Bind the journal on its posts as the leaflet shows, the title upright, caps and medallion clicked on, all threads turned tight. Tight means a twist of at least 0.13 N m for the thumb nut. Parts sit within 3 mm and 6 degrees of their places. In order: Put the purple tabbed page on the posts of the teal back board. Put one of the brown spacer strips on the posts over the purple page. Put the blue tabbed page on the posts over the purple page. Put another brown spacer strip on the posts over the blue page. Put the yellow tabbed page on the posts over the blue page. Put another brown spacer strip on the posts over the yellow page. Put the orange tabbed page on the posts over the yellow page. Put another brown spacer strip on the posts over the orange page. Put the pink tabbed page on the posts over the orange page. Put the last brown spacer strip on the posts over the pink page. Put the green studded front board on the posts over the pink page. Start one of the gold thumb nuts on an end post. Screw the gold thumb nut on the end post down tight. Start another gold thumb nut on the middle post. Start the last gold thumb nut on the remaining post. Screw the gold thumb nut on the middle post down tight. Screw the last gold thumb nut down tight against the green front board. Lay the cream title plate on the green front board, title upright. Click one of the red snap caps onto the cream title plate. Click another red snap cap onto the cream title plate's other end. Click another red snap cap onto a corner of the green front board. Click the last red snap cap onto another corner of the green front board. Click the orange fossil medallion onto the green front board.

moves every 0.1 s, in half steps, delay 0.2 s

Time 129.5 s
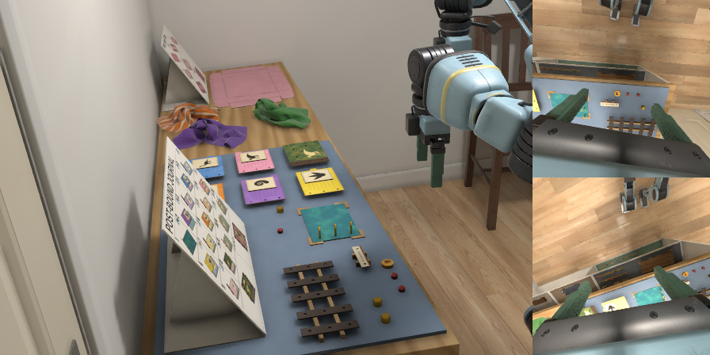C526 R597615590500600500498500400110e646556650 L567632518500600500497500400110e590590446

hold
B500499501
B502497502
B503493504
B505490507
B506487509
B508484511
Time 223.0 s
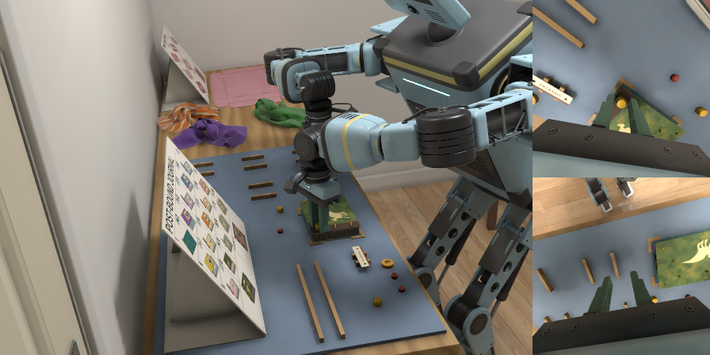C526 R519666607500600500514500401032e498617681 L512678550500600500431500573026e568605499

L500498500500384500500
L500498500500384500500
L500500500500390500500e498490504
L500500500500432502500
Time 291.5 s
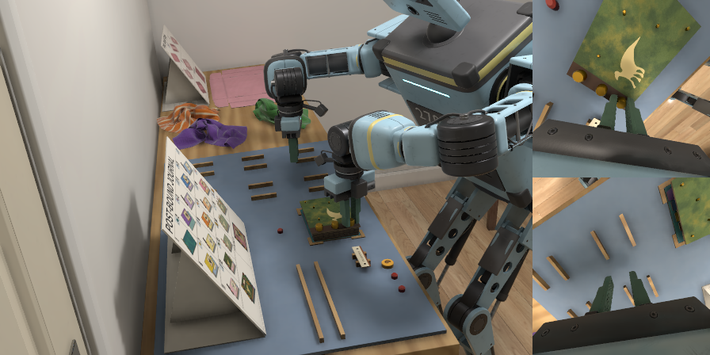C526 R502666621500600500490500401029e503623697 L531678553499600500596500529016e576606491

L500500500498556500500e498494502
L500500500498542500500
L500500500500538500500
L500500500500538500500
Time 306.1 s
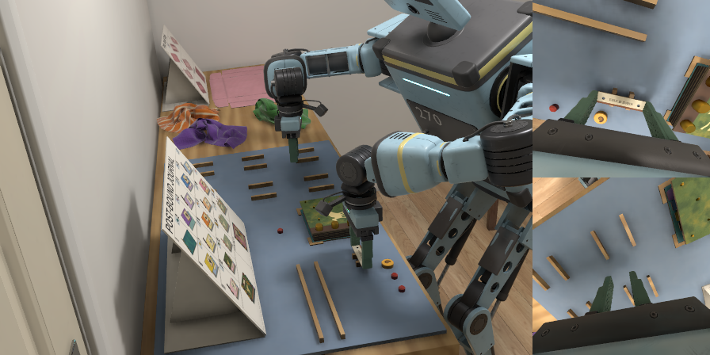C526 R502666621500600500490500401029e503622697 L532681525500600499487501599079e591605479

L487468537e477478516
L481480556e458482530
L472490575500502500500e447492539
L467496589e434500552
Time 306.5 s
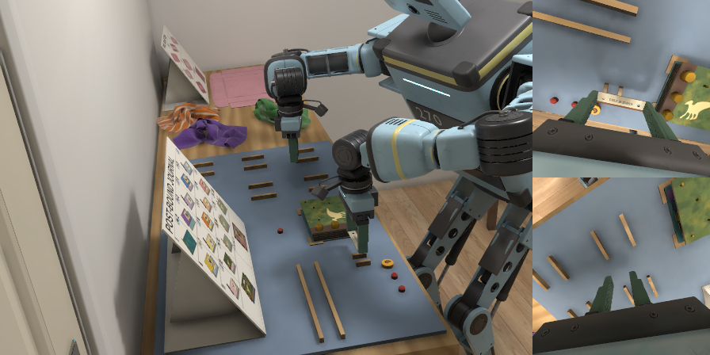C526 R502666621500600500490500401029e503623697 L530675533500600499487501599079e586602483

L466502595e433498560
L468502595
L467496587
L476506576
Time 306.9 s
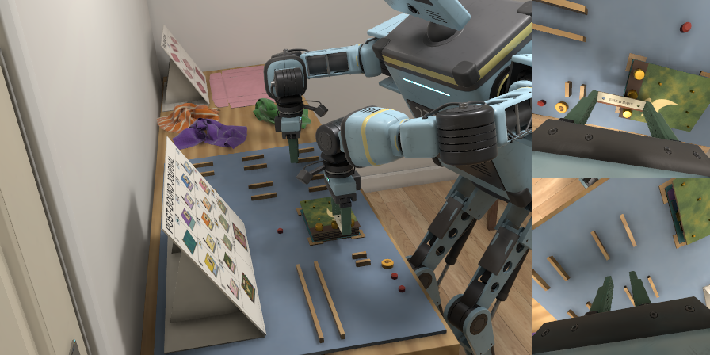C526 R502666621500600500490500401029e504621697 L523674553500600499488501599079e572601496

L479498560
L484500544502502500500
L488500527
L493500517
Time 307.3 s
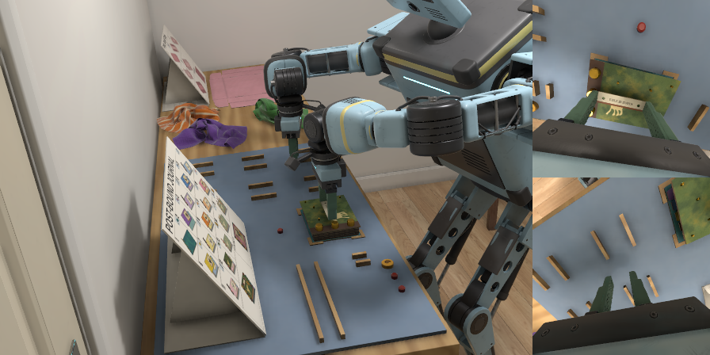C526 R502666621500600500490500401029e504622697 L518674566500600500489501599079e564603506

hold
hold
hold
hold
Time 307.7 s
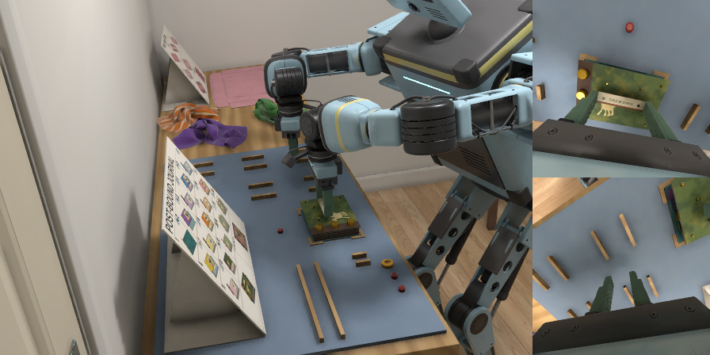C526 R502666621500600500490500401029e504622697 L518674568500600500489500599079e563603508

hold
L492500499
L486500497500498500500
L482502500
L482504500
L484506497
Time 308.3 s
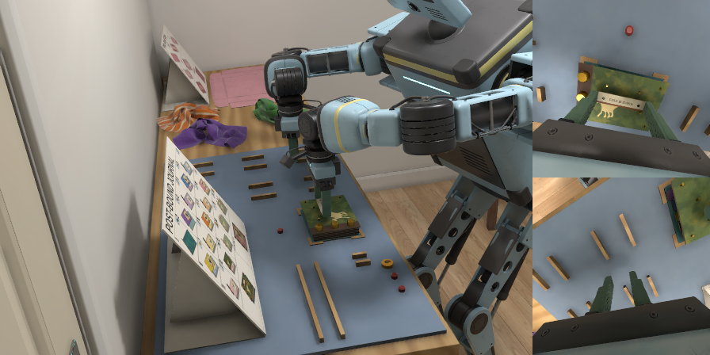C526 R502666621500600500490500401029e504622698 L515674568500600500488500599079e562603509

L490508497
L494510499
L498510500
L500510500
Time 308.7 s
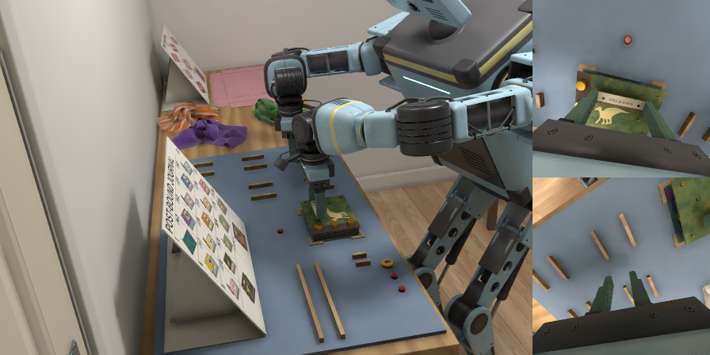C526 R502666621500600500490500401029e504622698 L512676568501600500488500599079e561605510

L500508500
L500506500
L500506500
L500504500
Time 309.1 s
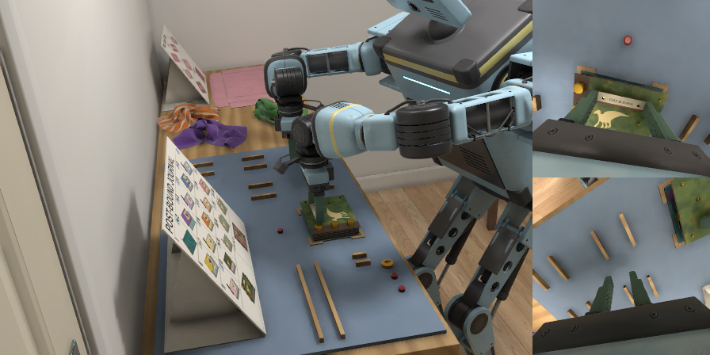C526 R502666621500600500490500401029e504622698 L512678568500600500488500599079e561606510

L500504500
hold
hold
hold
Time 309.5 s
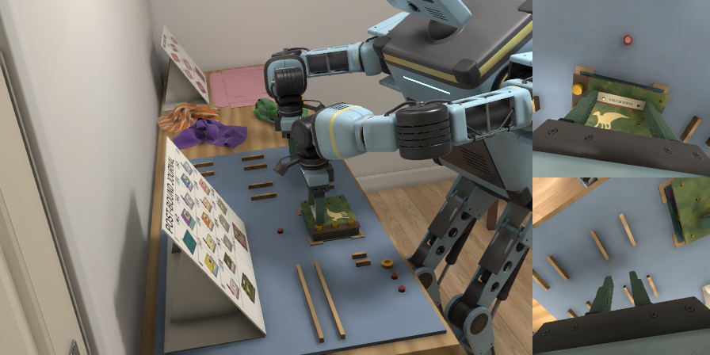C526 R502666621500600500490500401029e504622698 L512679568500600500488500599079e561606510

hold
L500500500500500500511
hold
hold
hold
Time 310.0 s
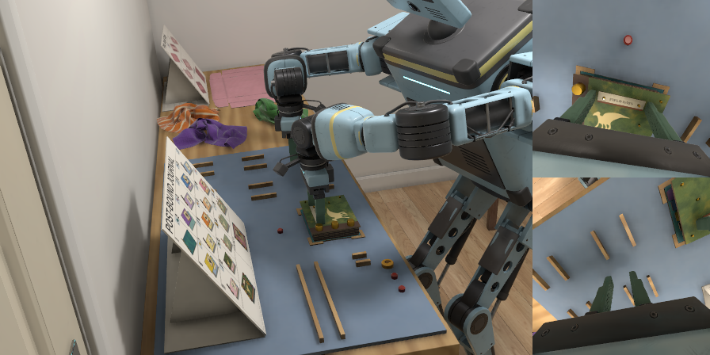C526 R502666621500600500490500401029e504622698 L512679568500600500488500599090e561606510

hold
L500496500
L502490500
L505478492500510500500
L510472481500520500460
L521478464500524500460
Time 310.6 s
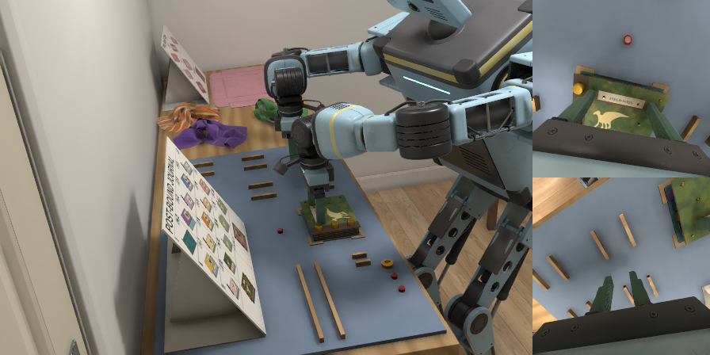C526 R502666621500600500490500401029e504622698 L513677568500600500489500599090e562605509

L530486449500524500460
L540494430500524500460
L549500417500524500468
L555502411500522500500e566494430
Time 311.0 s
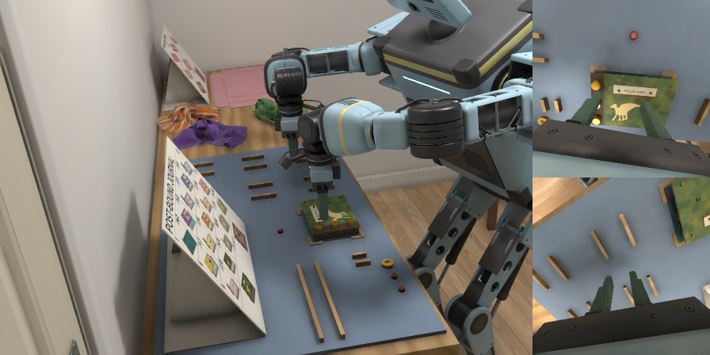C526 R502666621500600500490500401029e504622698 L518673559500600500507500600053e569603499

L555502411500524498500e573492434
L555502411500524498500e573498442
L553500411500524500500e581500443
L552504409500524498500e586504446
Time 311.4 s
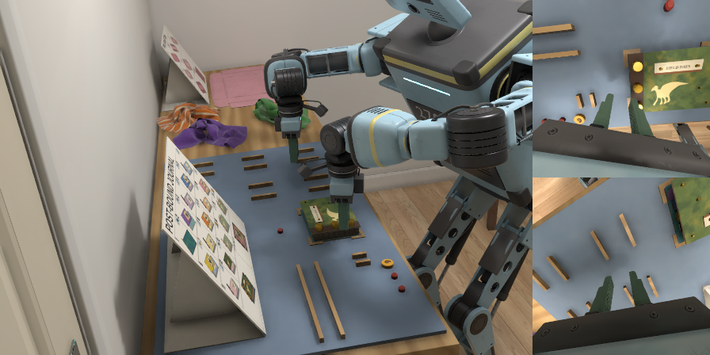C526 R502666621500600500490500401029e504622698 L529673539500600500525500597028e585602484

L553502411498524498500e584504455
L549502419498524498500e579504463
L542502432500524500500e572504472
L531500445500524500500
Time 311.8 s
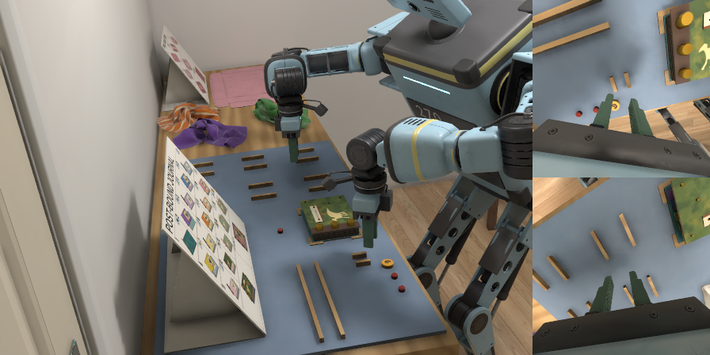C526 R502666621500600500490500401029e504622698 L541674520500600500543500590028e603603474

L524500458500522498500
L516502473500518498500
L509500485500514500500
L503500494
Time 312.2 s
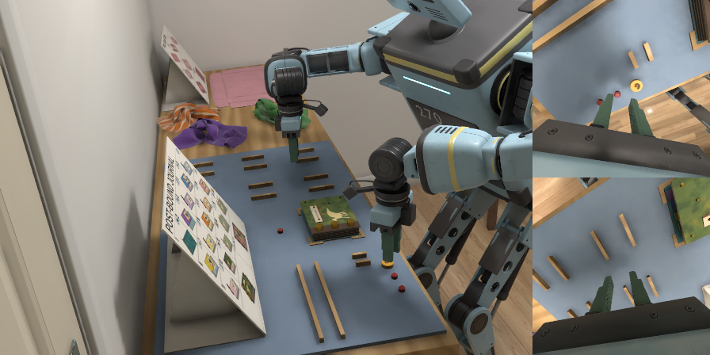C526 R502666621500600500490500401029e504622698 L547674509500600500558500582028e613603470

hold
L500500500
hold
hold
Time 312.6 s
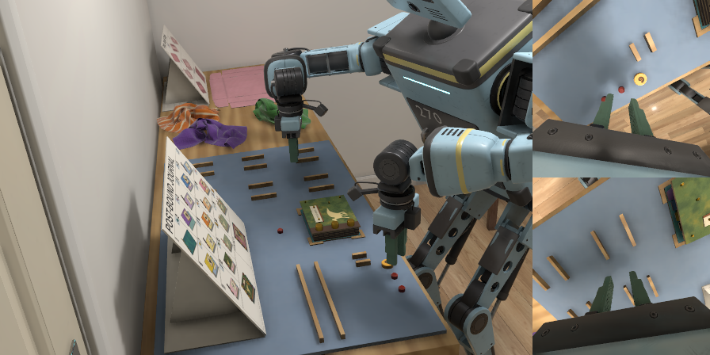C526 R502666621500600500490500401029e504622698 L548674507500600500561500579028e614604470

L498512500
L498524500
L498534502
L498538502
L500534500
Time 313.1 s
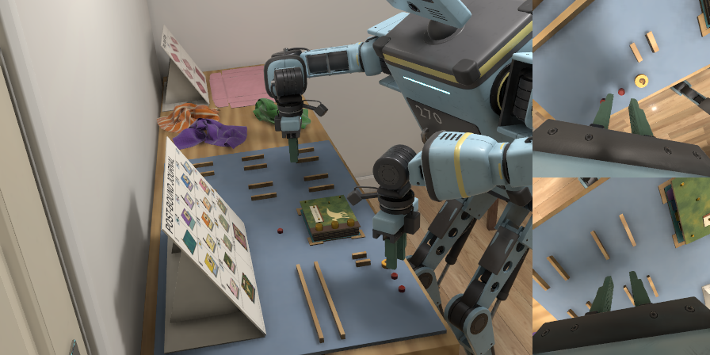C526 R502666621500600500490500401029e504622698 L548678507500600500561500579028e613606470

L500528500
L500520500
L500514500
hold
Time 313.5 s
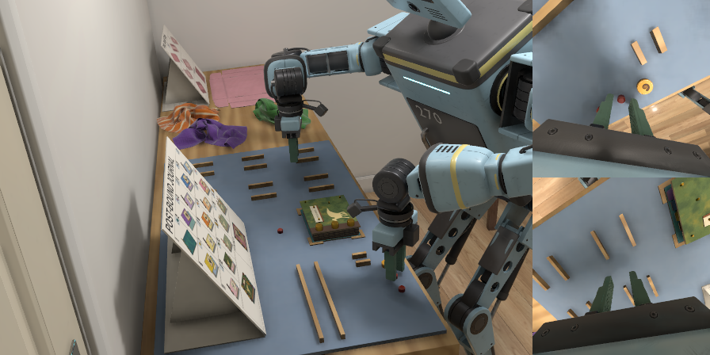C526 R502666621500600500490500401029e504622698 L547685508500600500561500579028e612608471

L500502500
L500502500498500500479
hold
L500500500500500500500
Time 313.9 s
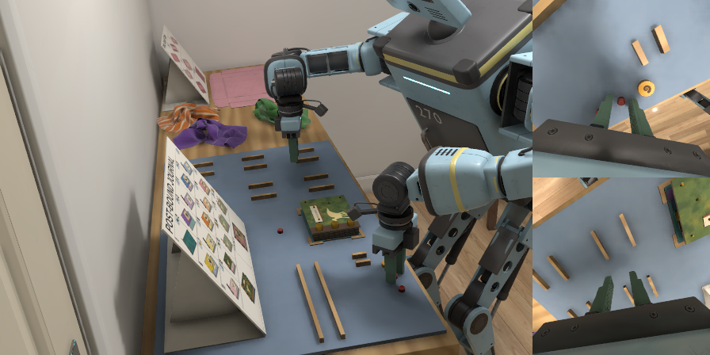C526 R502666621500600500490500401029e504622698 L547686508500600500561500579021e612609471

hold
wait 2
L500494500
L500484502500498500500e502488500
L495472508500490500500e498480500
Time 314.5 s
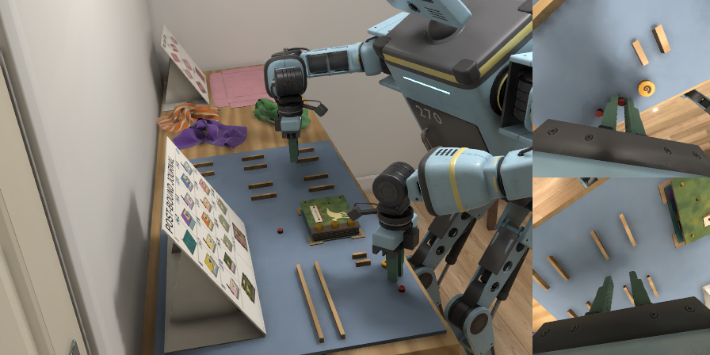C526 R502666621500600500490500401029e504622698 L547685508500600500561500579013e612609471

L489462517500482500500
L481458532500476500500
L470460545500476500500
L459472560500476500500
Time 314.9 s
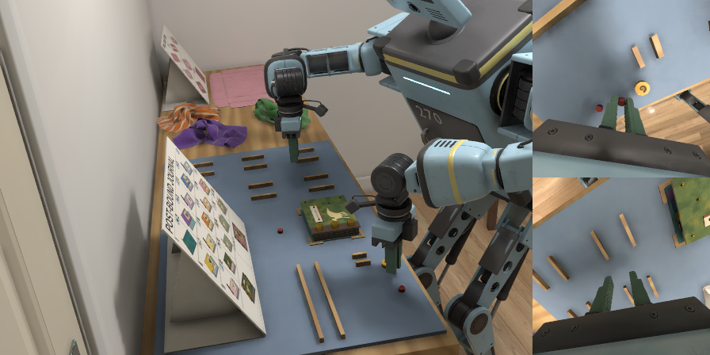C526 R502666621500600500490500401029e504622697 L546679510500600500553501585013e609605472

L452482572500476500500
L451492579500478500500e421488539
L451498579500478500500e422488545
L449500579500476502500
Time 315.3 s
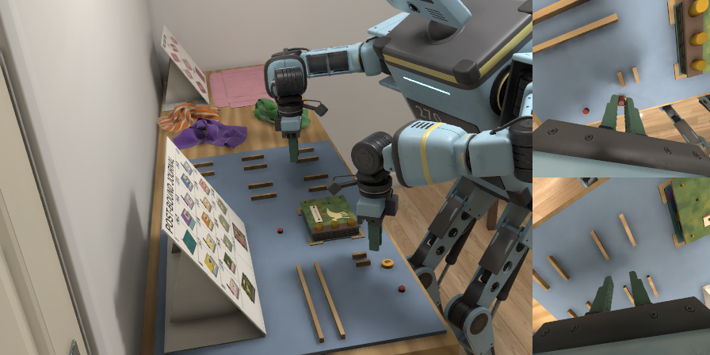C526 R502666621500600500490500401029e504622697 L537673524500600499537500593013e594602478

L449500579502476502500
L450500577500476502500
L450500577500476500500
L456500570500478500500
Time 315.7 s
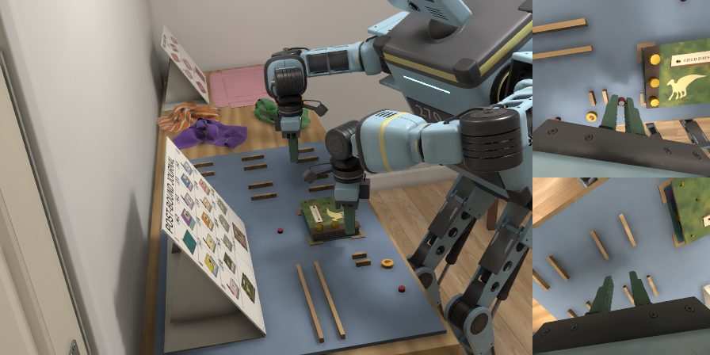C526 R502666621500600500490500401029e504622698 L526673541500600500519500598013e578602490

L461500562500478502500
L468500549500476502500e466496543
L477500536500476500500
L484498521500482500500
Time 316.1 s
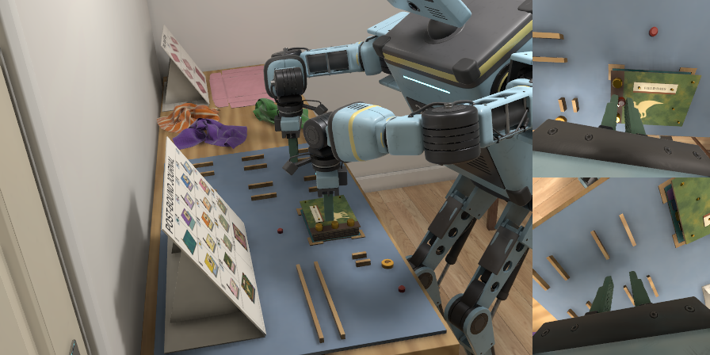C526 R502666621500600500490500401029e504622698 L518673555500600499504501600013e569603499

L491500513502488502500
L497500506502494502500
L500500502500498500500
L500500500
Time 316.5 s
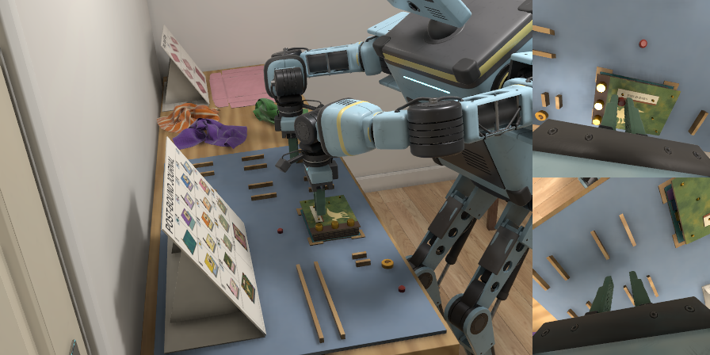C526 R502666621500600500490500401029e504622698 L514673561500600500489500599013e565603504

hold
hold
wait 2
Re498512498 L498506498
L496512498
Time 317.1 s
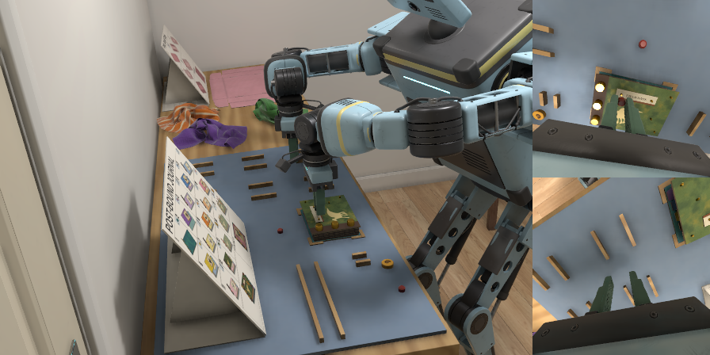C526 R502666621500600500490500401029e504622698 L514673561500600500489500599013e565603505

L496512498
L494508499
L498512500
L500510500
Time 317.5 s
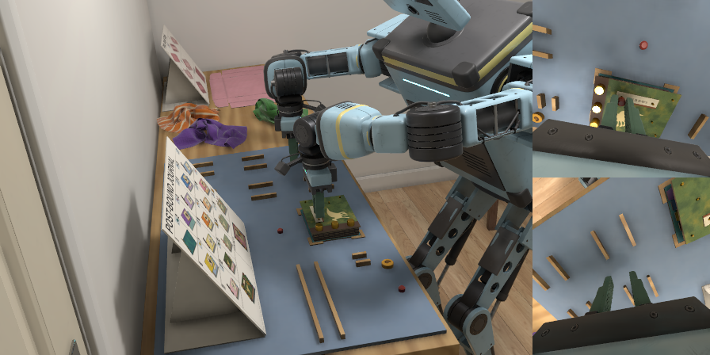C526 R502666621500600500490500401029e503623697 L513675560500600500489500599013e564605505

L500508500
L500510500
L500512500
L500514500
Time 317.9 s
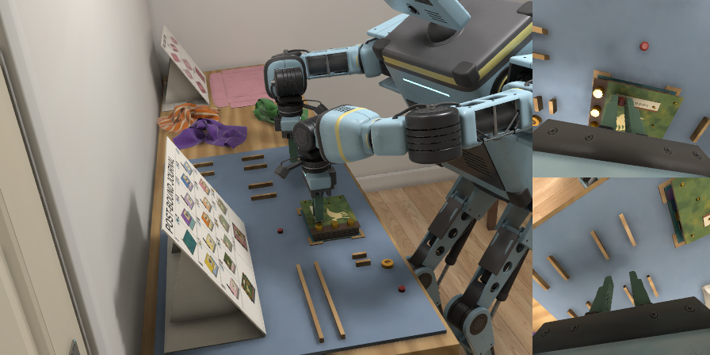C526 R502666621500600500490500401029e503623697 L513677560500600500489500599013e564606505

L502518500
L502520500
hold
hold
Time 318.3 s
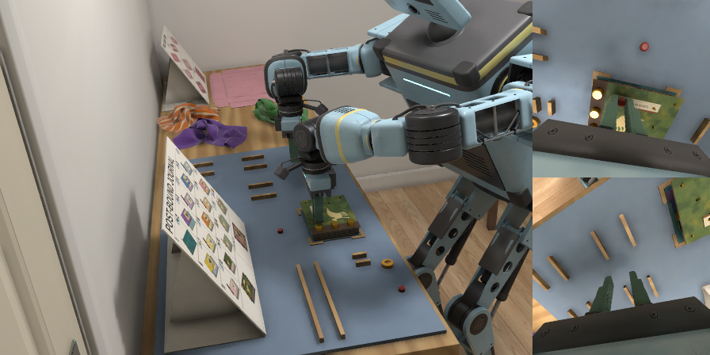C526 R502666621500600500490500401029e503623697 L512678560499600500489500599014e564606505

L504508500
L504502500
L504498500
L502496500
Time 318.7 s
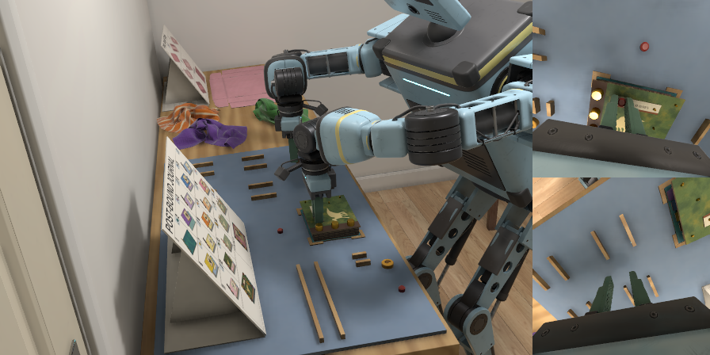C526 R502666621500600500490500401029e503623697 L513678560500600500489500599013e564607505

hold
hold
L502502502
L502504500
L500506500
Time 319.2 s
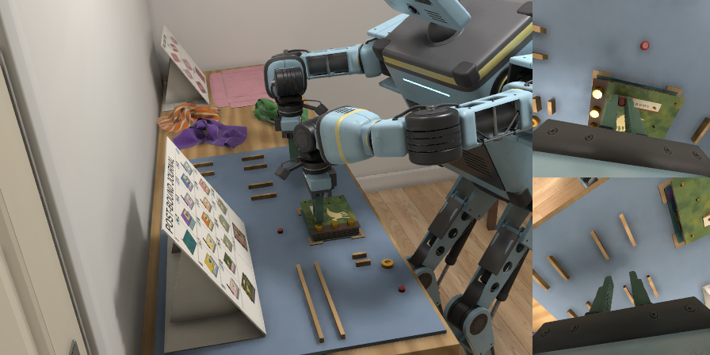C526 R502666621500600500490500401029e503623697 L513678560500600500489500599013e564606505

L500508500
L500510500
L500514500
hold
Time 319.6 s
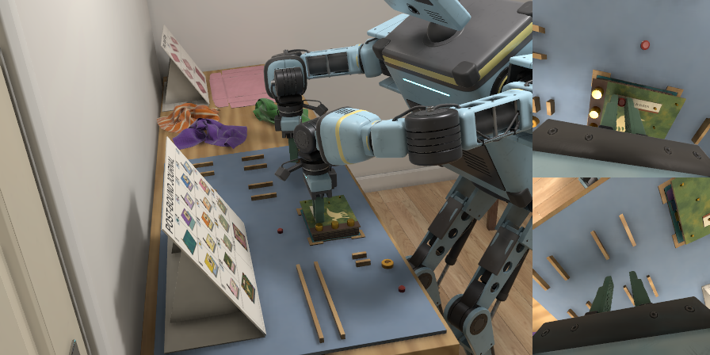C526 R502666621500600500490500401029e503623697 L513678560500600500489500599013e564607505

hold
L502518500
L502520500
hold
hold
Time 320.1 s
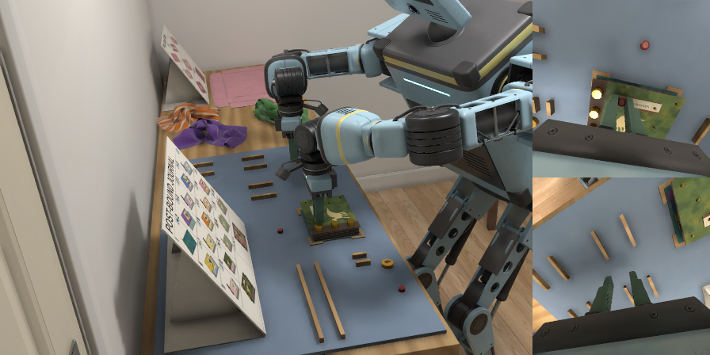C526 R502666621500600500490500401029e503623697 L513678561499600500489500599013e564607505

hold
L500510500
L502504500500500498510
L502502500
L500502502
hold
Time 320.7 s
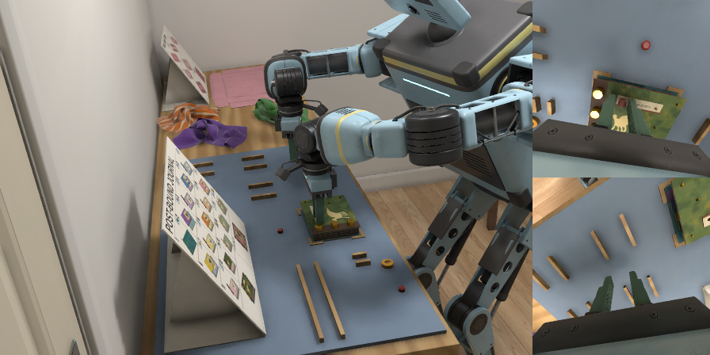C526 R502666621500600500490500401029e503623697 L513678560500600500489500599023e564607505

L500500502
L500492502
L500486502
L500484500
L500486500
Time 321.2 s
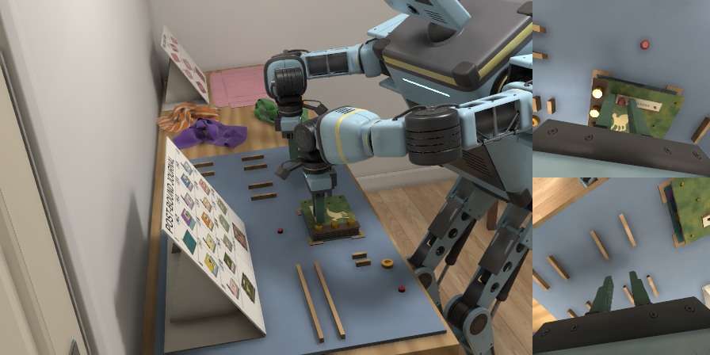C526 R502666621500600500490500401029e503623697 L513677561500600500489500599023e564606505

L500488500
L500490500
hold
hold
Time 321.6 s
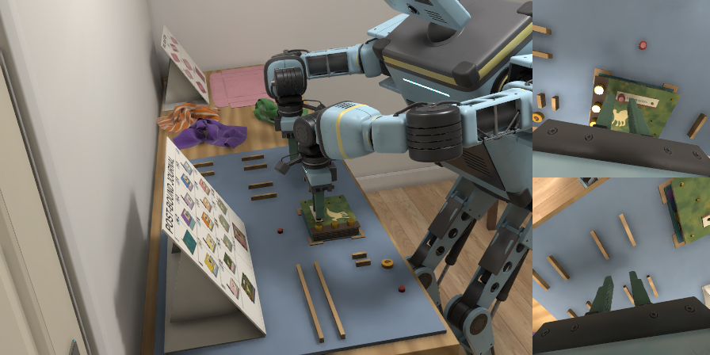C526 R502666621500600500490500401029e503623697 L513674561500600500489500599023e564605505

L500500498500500500477
hold
hold
hold
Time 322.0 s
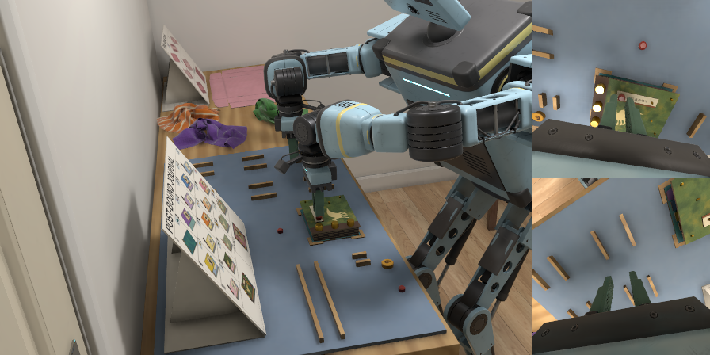C526 R502666621500600500490500401029e503623697 L513674560500600500489500599001e565604504

L500502500
L500506500
L500512500
L500514500
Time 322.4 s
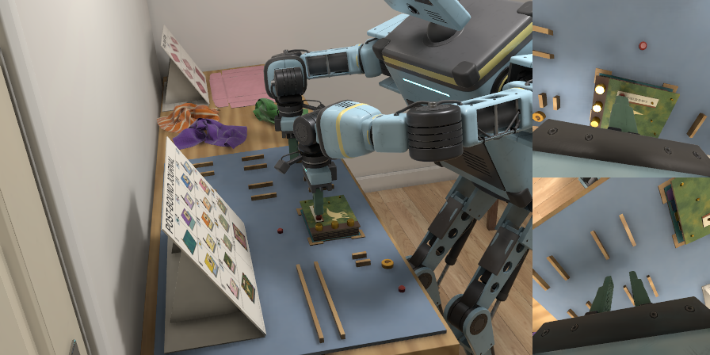C526 R502666621500600500490500401029e503623697 L513674560500600500489500599000e565605504

L500516500
L500516500
L500518500
hold
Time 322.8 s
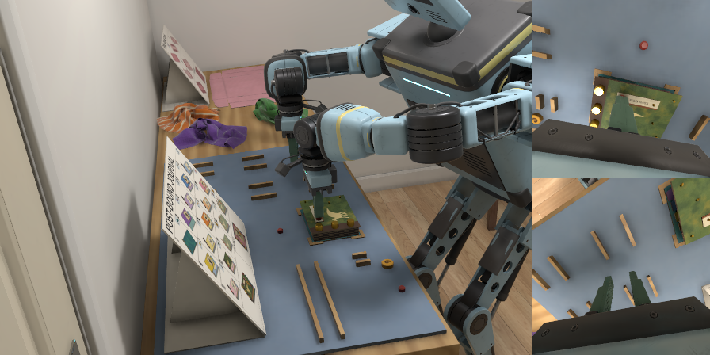C526 R502666621500600500490500401029e503623697 L513676560500600500489500599000e564606504

hold
R497502492500482500500 L500504500
R494504482500464500500 L500494500
R491504469500458500500 L505492492500506500500
R490506457500458500500 L512492479500512500528
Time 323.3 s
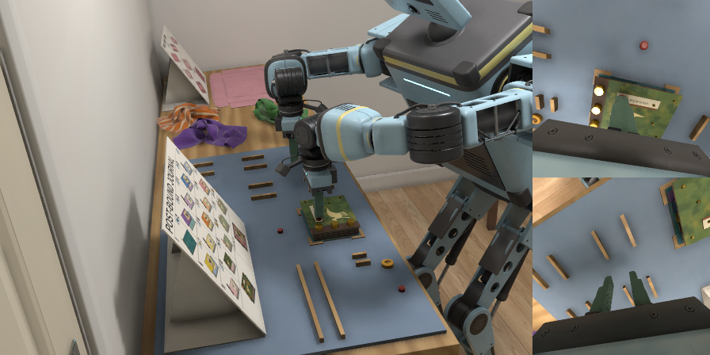C526 R502666621500600500495500400029e503623697 L513676560500600500489500599000e564606504

R489508441500458500500 L521496462500516500500
R484510427500458500500e480500429 L529500445500516500500
R483512423500458500500e484498425 L542500426500516500500e551492439
R485512423500458502500 L551498411500516500500e570490430
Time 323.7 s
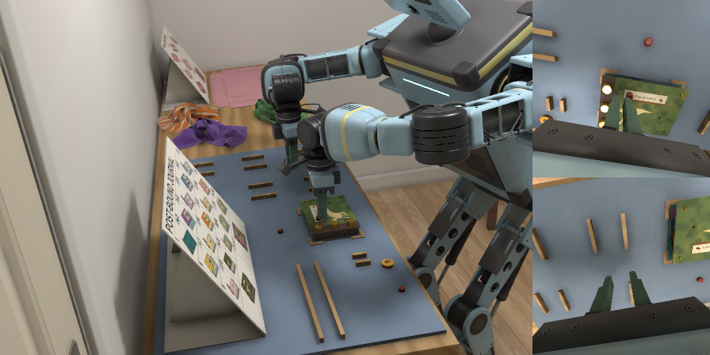C526 R499668609501600500531500405029e499624683 L516674554500600500498500600022e570605497

R485510423498458502500 L554496407500516500500e575494433
R483512423498458500500 L556502405500516498500e581498437
R483512423500458500500 L554500405500516498500
R483510423500458502500 L552498405500516500500
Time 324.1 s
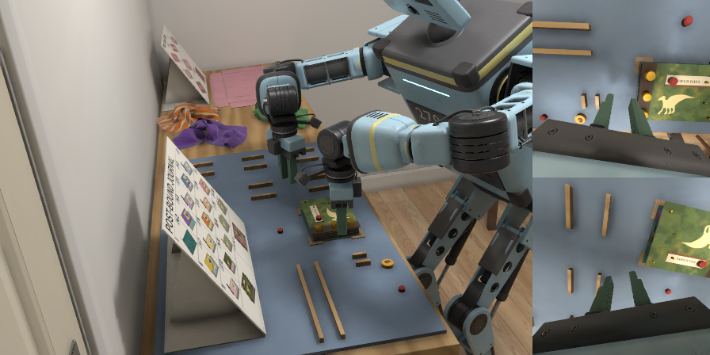C526 R496670594500600500556500417029e497625671 L526674538499600500509500600028e581604486

R483512423500458500500 L554500405500516498500
R484510425498458500500 L554498407500514498500
R486510431498456500500 L549500416500514500500e578500473
R487510441498456502500 L544500426500516500500
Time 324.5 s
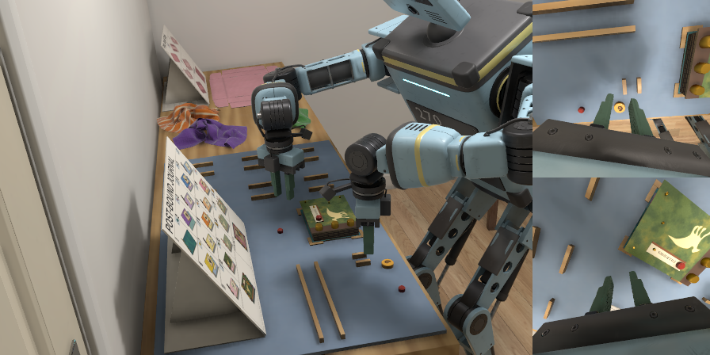C526 R492673575501600501582500443029e498624650 L539674514500600500522500597028e606605473

R488508453498458502500 L533498441500516498500
R491506465500460500500 L526500456500516498500
R494502476500468500500 L516500473498512500500
R499502486498476502500 L509500485498508500500
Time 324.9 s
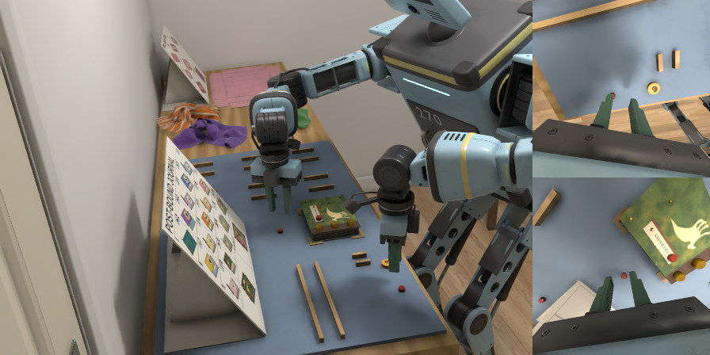C526 R489675564500600500595500468029e501624640 L547674500500600500532500595028e616605470

L503500494
R500502500500496500500
hold
R500500500
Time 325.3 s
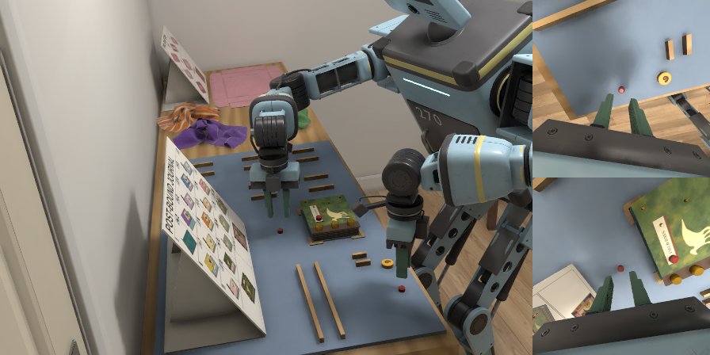C526 R489675561500600500599500486029e502623637 L549674496500600499539501592028e620606469

hold
hold
R498510500
R498522500
R500532500
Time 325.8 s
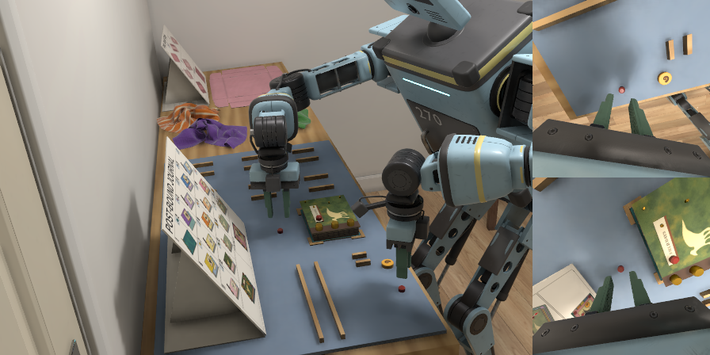C526 R489675561500600500599500487029e502623637 L549674496500600499539501592028e620606469

R500536500
R500532500e500510502
R500526500
R498518500
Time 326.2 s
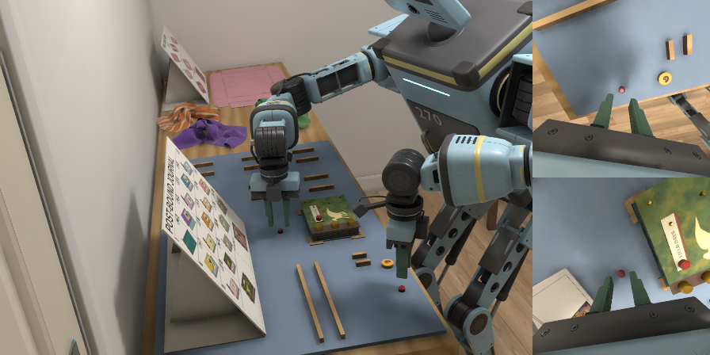C526 R489683561500600500599500487029e503627637 L549674496500600499539501592028e620606469

R500512500
R500506500
hold
R500500500500502500478
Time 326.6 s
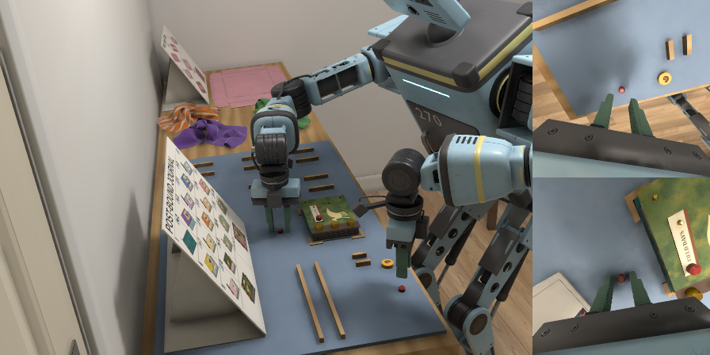C526 R489686561500600500599500487029e503628637 L549674496500600499539501592028e620606469

hold
hold
hold
hold
